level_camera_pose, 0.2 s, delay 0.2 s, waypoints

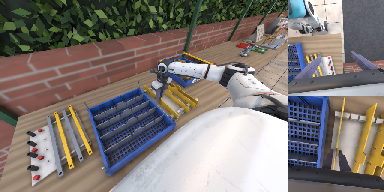R 112 508 491, 0 100 0, 82 0 57, 22. L -464 260 -93, 0 100 0, -78 0 -62, 128. Base. Head -38 44. Camera 558, 0 70 72, 100 0 0
R528627373500600500582500557022 L384565227500600500422500438128 B500500500 E500500

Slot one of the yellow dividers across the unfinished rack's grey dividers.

R528627373499600500582500557000
